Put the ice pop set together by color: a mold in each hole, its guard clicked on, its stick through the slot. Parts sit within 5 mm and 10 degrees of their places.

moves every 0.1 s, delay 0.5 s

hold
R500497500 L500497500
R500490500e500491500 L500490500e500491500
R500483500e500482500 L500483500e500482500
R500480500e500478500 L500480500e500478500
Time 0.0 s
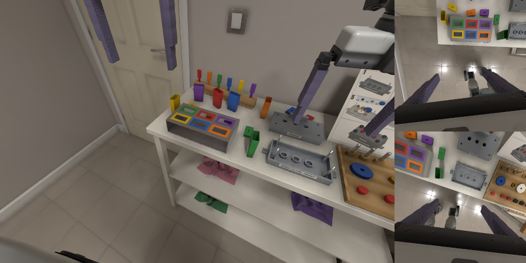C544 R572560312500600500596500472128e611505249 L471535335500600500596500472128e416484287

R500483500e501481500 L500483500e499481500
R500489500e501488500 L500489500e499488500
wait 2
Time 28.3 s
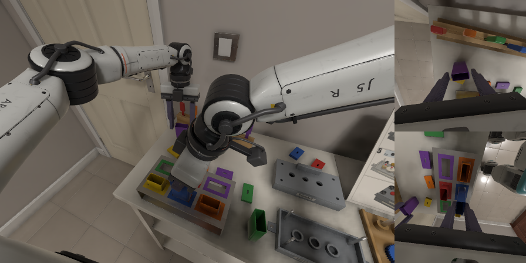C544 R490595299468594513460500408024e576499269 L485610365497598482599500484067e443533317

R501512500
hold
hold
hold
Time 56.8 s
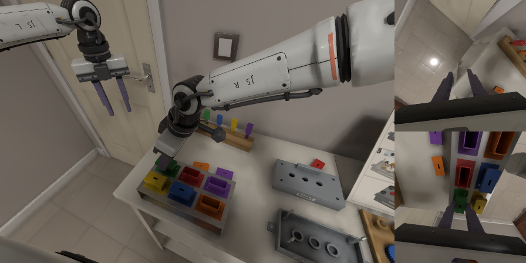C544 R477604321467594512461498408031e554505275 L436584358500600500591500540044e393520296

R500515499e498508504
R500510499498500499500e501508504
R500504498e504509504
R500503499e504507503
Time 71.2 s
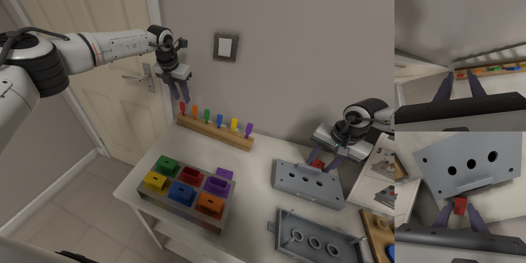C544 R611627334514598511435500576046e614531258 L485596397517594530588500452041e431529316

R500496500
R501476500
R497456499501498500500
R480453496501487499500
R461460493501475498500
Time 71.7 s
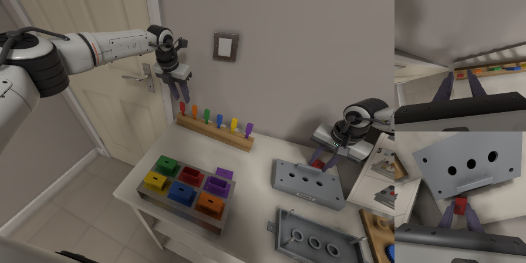C544 R611627334514598511435500576031e614531258 L485596397517594530588500452041e431529315

R447471492501469497500e498479494
R441481490501469498500e495483499
R437488489501469498500e492487504
R436490489501468498500e490490507
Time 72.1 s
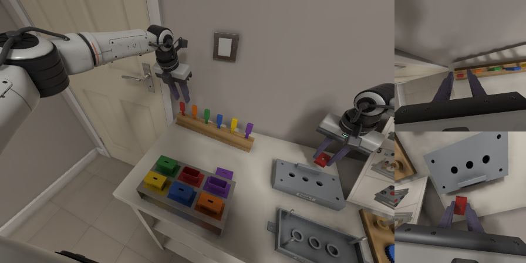C544 R610615333513598513432499573031e616526255 L485597397517594530588500452041e431529315

R436492489501468498500e488492510
R435494489502469498500e485493513
R435495489502469498500e482494515
R435496488501469498500e479495517
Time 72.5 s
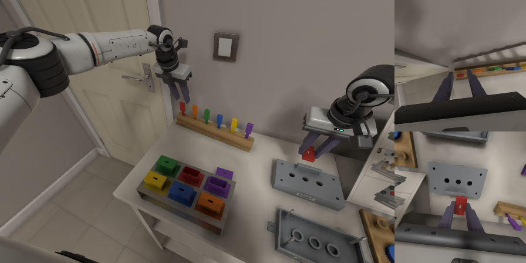C544 R587603329510597521407502536031e615517252 L485597397517594530588500452041e431529315

R436497488501469498500e476497519
R436499488502469498500e473498520
R435500488502469498500e470501521
R435500488502469498500e467502521
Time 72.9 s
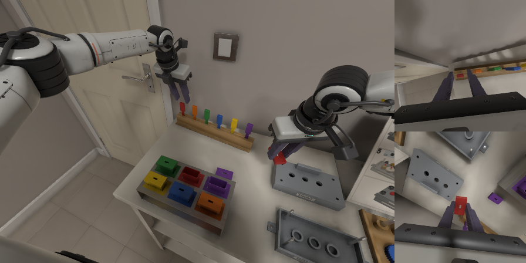C544 R558600324503596526401506489031e610513257 L485597397516594530588500452041e431529316

R435502488501469498500e465504520
R438503488501470498500e465505518
R450505489502475499500
R465507493502482500500
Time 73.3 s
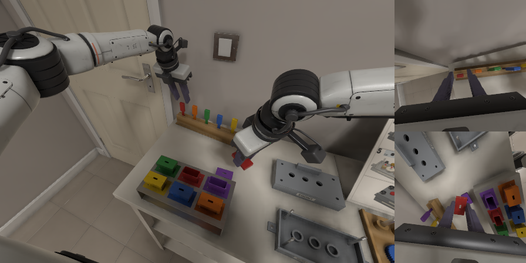C544 R530599319494596528417511445031e599511265 L485597397516594530588500452041e431529316

R483505497501491500500
R495501499500497500500
hold
R501500500
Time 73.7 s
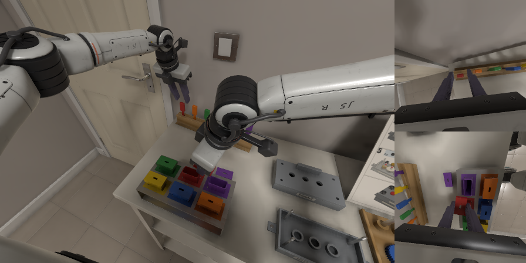C544 R503600314486596525450515415031e583513274 L485597397516594530588500452041e431529315

hold
hold
R501504500
R501506501499501500500
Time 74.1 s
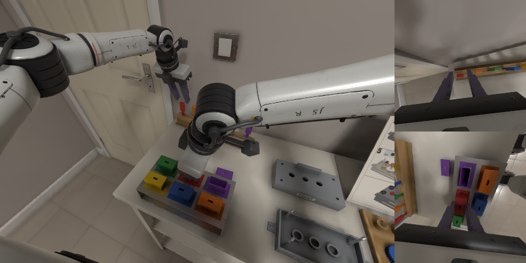C544 R496602312483595524461516409031e577515276 L485597397516594530588500452041e431529315

R500505503
R499503505499500500500
R499504504493500500500
R500505502487500499500
R500504501489500499500
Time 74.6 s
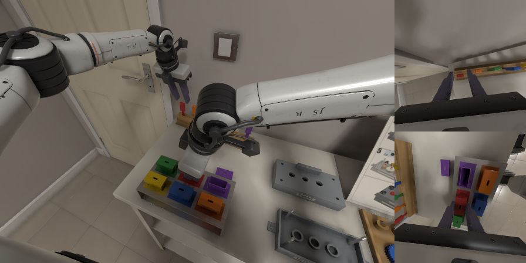C544 R497602312483595524461516409031e577515277 L485597397517594530588500452041e431529316

hold
hold
R500510499500500500500
R501518498498500500500
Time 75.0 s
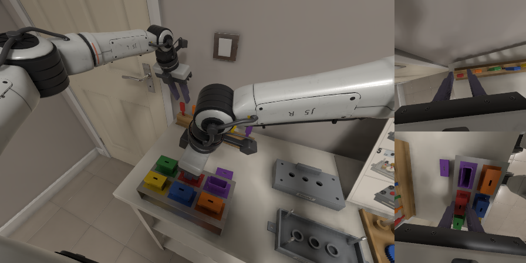C544 R496604314483597519460511409031e576518278 L485596397517594530588500452041e431529316

R502517500
R502515501
R502510501
R502504501499500499500
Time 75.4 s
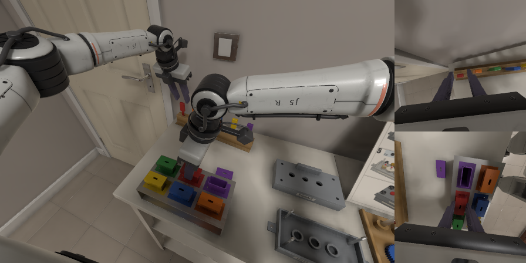C544 R496605314484598509460502408031e575521279 L485597397516594530588500452041e431529316

R502503501
hold
hold
hold
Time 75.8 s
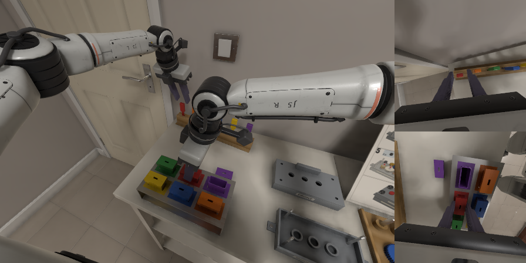C544 R496606313483598507461500408031e575523280 L485596398516594530588500452041e431529316

R500500500500500500500
hold
hold
hold
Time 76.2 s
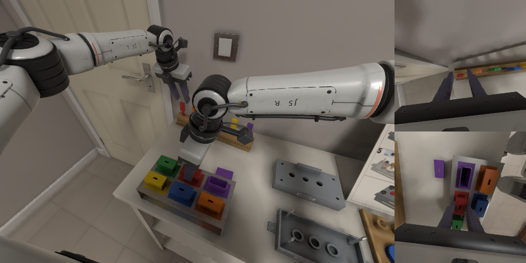C544 R496606313483598506461499408031e575522279 L485597397517594530588500452041e431529316

R500500500500500500515
hold
hold
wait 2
R501495501500500499500
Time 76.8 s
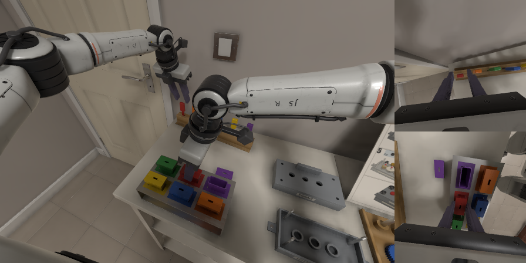C544 R496606313483598507461499408031e575522279 L485596397517594530588500452041e431529316

R502487501
R517483507499499497500
R538483515498498494500
R551498521497498493500
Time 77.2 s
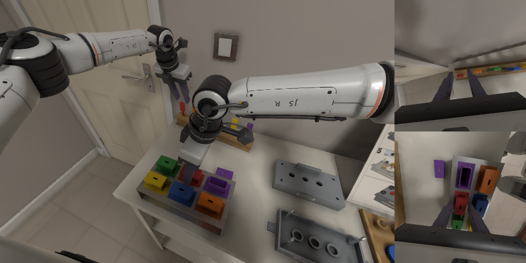C544 R496606313483598507461499408046e575522279 L485597397517594530588500452041e431529315

R554517522497498492500
R545534517497497492500
R531542512497497493500
R516544506
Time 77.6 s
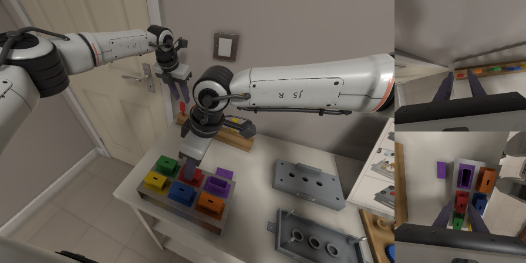C544 R499601314485599506461500408046e576520278 L485597397517594530588500452041e431529316

R506541503500500498500
R501527500
R499510500
hold
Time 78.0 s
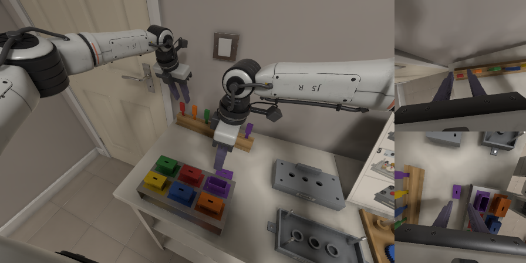C544 R520607323496600501465500406046e582524278 L485597397516594530588500452041e431529315

hold
hold
hold
R500508501
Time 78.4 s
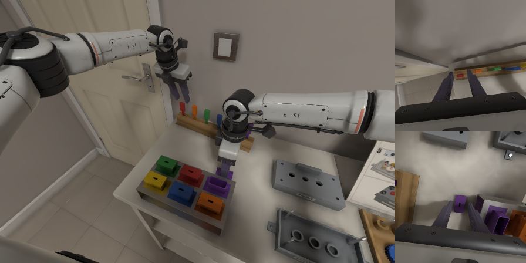C544 R525623324500600499466499406046e580533279 L485597397516594530588500452041e431529315

R500516501500499500500
R500513501
hold
hold
hold
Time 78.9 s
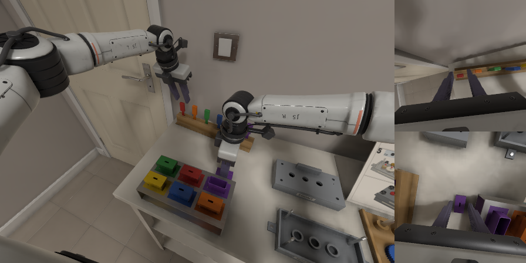C544 R525623325500600500466500406046e580533279 L485597397517594530588500452041e431529315

R500500500501500500476
hold
hold
hold
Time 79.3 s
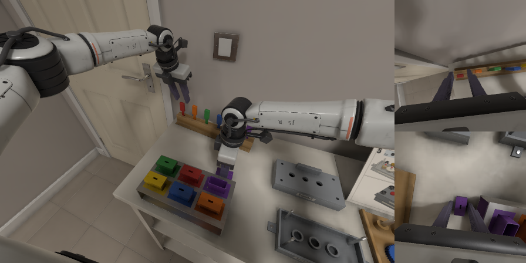C544 R525628325500600500466500406046e580536280 L485597397516594530588500452041e431529315

hold
hold
R500493500
R500482500
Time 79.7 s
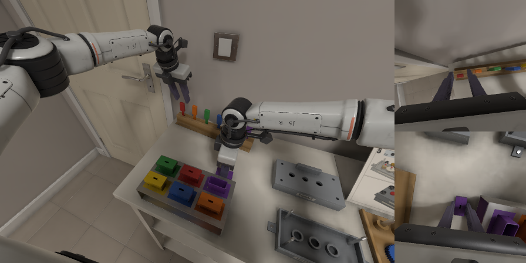C544 R525628325500600501466500406031e580535280 L485597397517594530588500452041e431529316

R498466496498501501500
R494451489495502504500e507474494
R490447477494503506500
R484454462494503507500
R482472457494503506500
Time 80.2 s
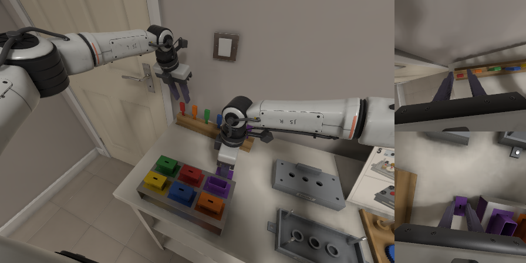C544 R525625325500600501466501406031e580535280 L485597397517594530588500452041e431529315

R485493465495502505500
R490504478496501503500
R496504491
hold
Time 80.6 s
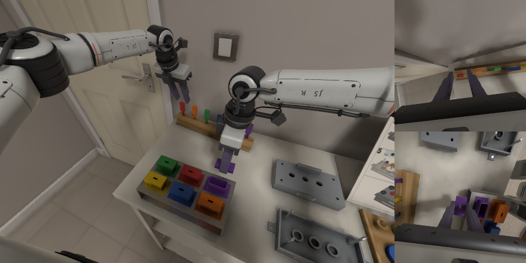C544 R522606318493600495463493407031e584525277 L485597397517594530588500452041e431529315

R500501500
hold
hold
R500503500 L499511500
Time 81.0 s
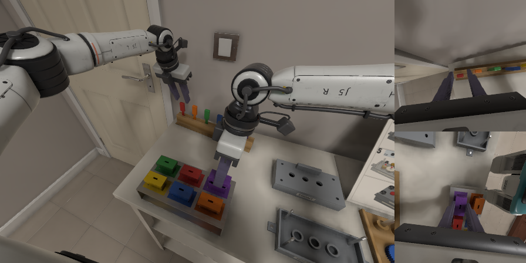C544 R516602305487599489462485409031e588522274 L485597397517594530588500452041e431529315

R499506501 L498521500
R497505500 L499522500
R495503498 L500516500
R497503498505500495500 L500508500
R499505500509500489500
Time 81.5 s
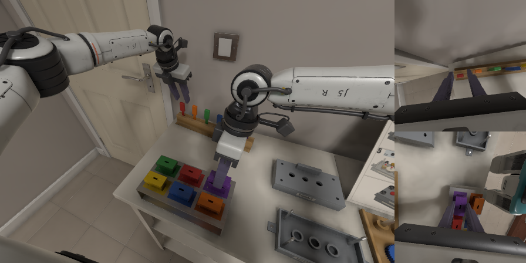C544 R516602305487599489462485409031e588522275 L485597397517594530588500452041e431529316

R500503500507500492500
R500501500503500497500
hold
hold
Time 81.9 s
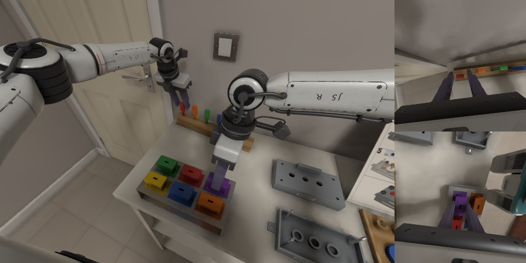C544 R515604305488599490462486409031e588523275 L485605397517594530588500452041e431533316

R501510500501500499500
R502518501501500498500
R501517499
R501515499500500500500 L500502501500501500500
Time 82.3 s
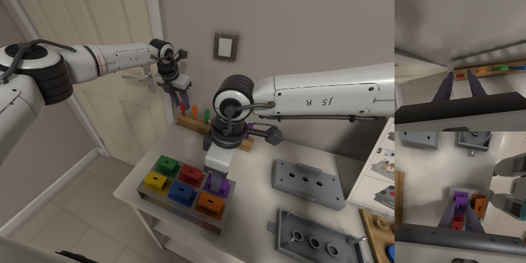C544 R515605305498600499461498408031e583519276 L485605397516594530588500452041e431533316

R501510500
R501505500499500500500
R500504500
hold
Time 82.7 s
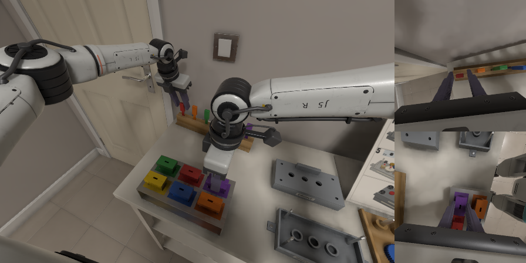C544 R515607306500600500461500408031e582519277 L485605398517594530588500452041e431533317

L500500500
hold
R500500500
hold
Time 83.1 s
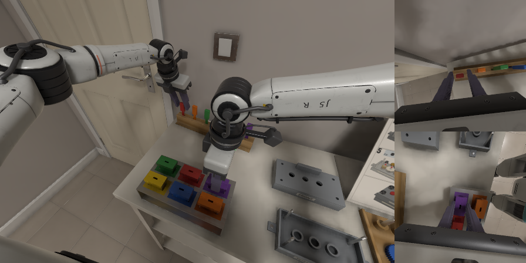C544 R515606305500600500461500408031e582519276 L485605397517594530587500451041e431533316

hold
hold
R500501501500500500511 L500500500500500500475
hold
hold
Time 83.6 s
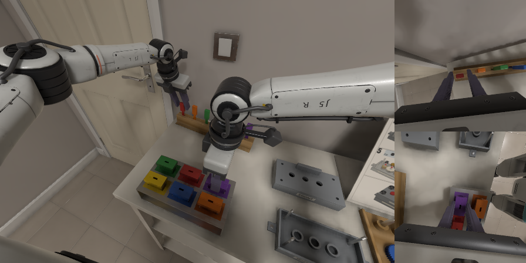C544 R515606305500600500461500408031e582519276 L485605397517594530587500451041e430533316

hold
R500500500
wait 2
R501495500
R502488501500499500500
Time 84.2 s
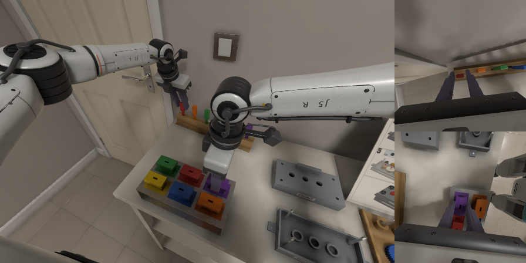C544 R515606305500600500461500408031e582519276 L485605397517594530587500451022e430533316

R509482513501488498500
R519480530501475497500 L500499500
R526485541501468496500 L500482500
R529492545501466495500 L500459500
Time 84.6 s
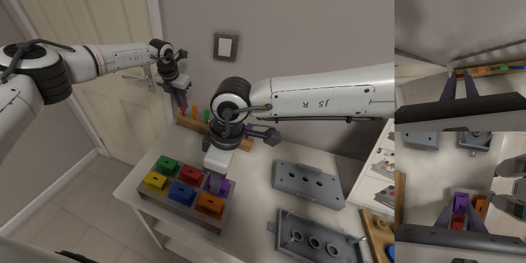C544 R515606305500600500461500408042e582519276 L485605397517594530587500451021e430533316

R529496546502465495500 L501445492500499500500
R529497547502465496500 L504443480499498500500
R529499547502465496500 L506453465499498500500
R529499548503465495500 L508465451499498500500
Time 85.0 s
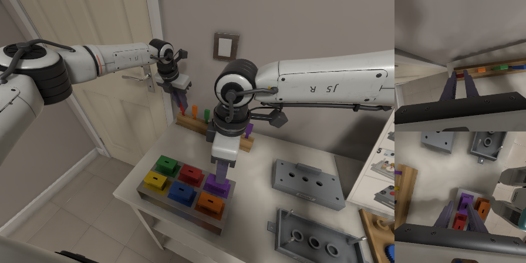C544 R519599311502600501478502402042e583517275 L485605397517594530587500451021e431533316

R528500548503465495500 L509477442499498501500e474477485
R528501547502465495500 L510486438499498501500e478481486
R525502542502469496500 L511494437498498500500e481485487
R520501535502475497500 L511498437498498500500
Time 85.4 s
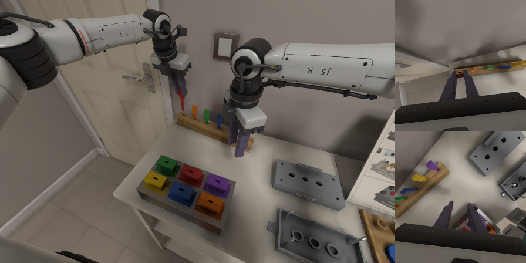C544 R532597331506600505529503404042e582521277 L485584393516594530588500452021e428523314

R512500522502484497500 L511502436498498500500
R504500509 L511505435498498500500
L512509435498498500500
R500500501501500500500 L511512438498498500500e506489497
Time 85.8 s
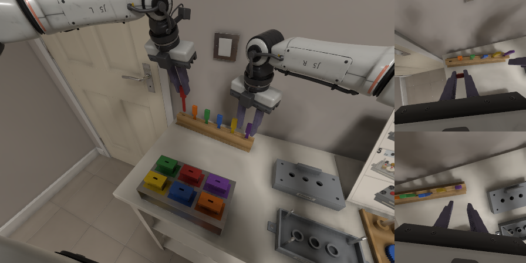C544 R543596349508599510568502427042e577526280 L489573374515594531589501455021e417513308

L509514450498498500500e508490498
L506514466
R499500500 L504510482
L502504493499500500500
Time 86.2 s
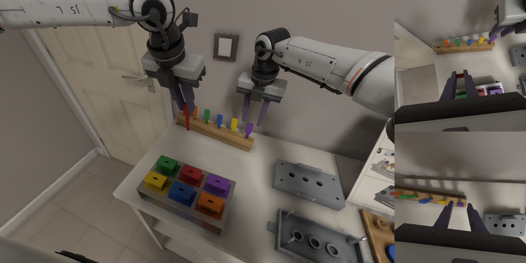C544 R550597361509599514588499452042e571530281 L494573343514594531591500458021e412508303

hold
hold
R500511500 L496503486
R501522500 L493506474
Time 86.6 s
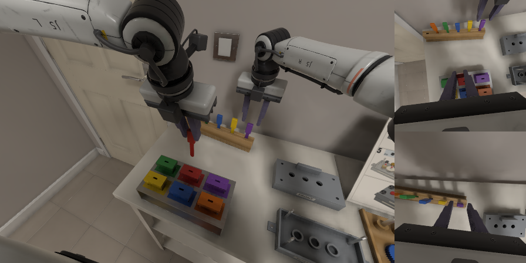C544 R550597362508599515588500452042e572530281 L497577323513594531592500461021e414504303

R501522500 L495505481
R501515500 L499504495
R500508500
L500502501
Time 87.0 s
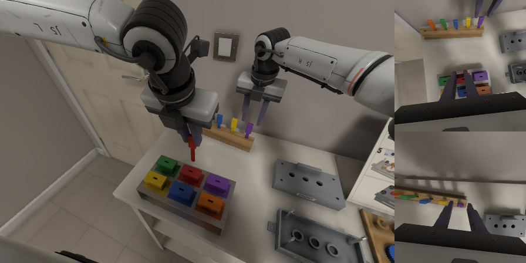C544 R550597361509598515588500452042e572529281 L498578320513595530592500461021e415504303

L500502501
R500500500 L501503501
L501504501
L500504500
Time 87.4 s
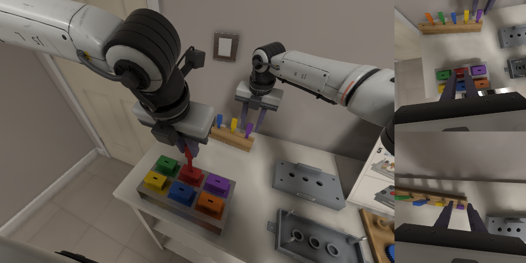C544 R550605361509598515588500452042e572533282 L496581313513595530592500461021e414504303

hold
hold
hold
L500515500
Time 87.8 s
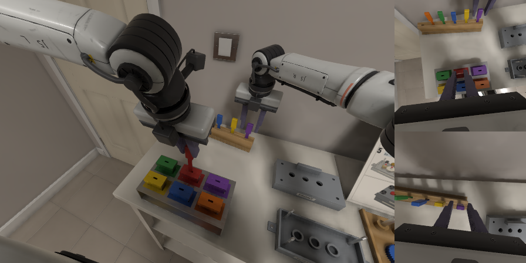C544 R550605361509598515588500452042e573534282 L496582313513595530592500461021e414505303

L500529500e506508507
L500532500
L501526501
L500519500
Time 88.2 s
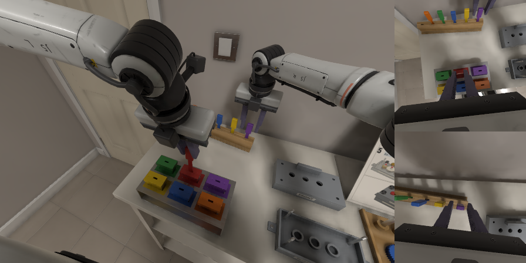C544 R550605361509598515588500452042e573534282 L496583313513595530592500461021e415505303

L500512500
L500506500
hold
hold
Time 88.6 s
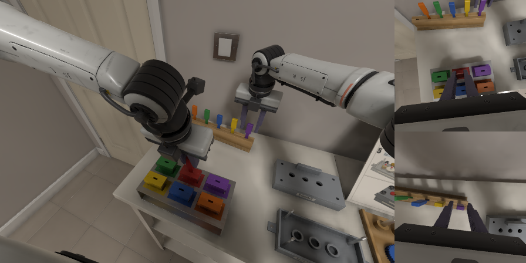C544 R550606361509598515588500452042e572534282 L496594313513595530592500461021e417508306

R500500500500500500474 L500501500500500500521
hold
hold
hold
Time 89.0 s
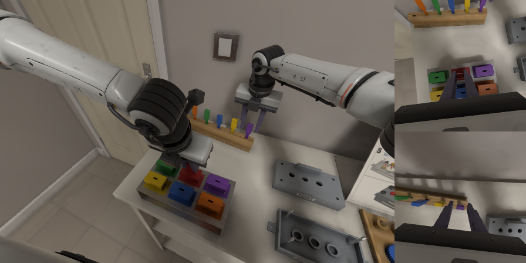C544 R550606361509598515588500452042e573534282 L497598314513595530592500461021e418511307

hold
R500500500
L500496500
L500477500
L500461505
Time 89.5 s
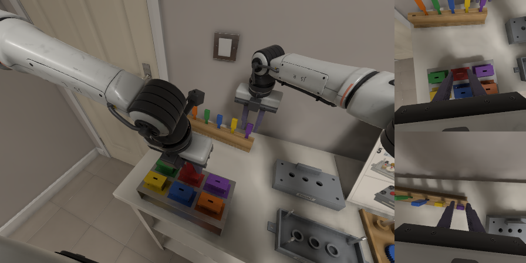C544 R550606361509598515588500452023e573534282 L497598313513595530592500461042e418511307

L500473527500501501500
L501496551499502501500e496507501
L502508563498502501500e501513506
R500498501 L502509564498502501500e506514509
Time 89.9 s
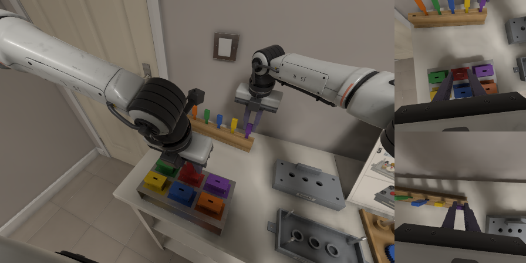C544 R550606361508598515588500452021e573534281 L497597313513595530592500461042e418511307

R500483500 L502508564499502500500e510514510
R500468500 L501509564500502500500e515515511
R500460500 L501509564500503501500e520515511
R498460497 L502509564500503501500e526516512
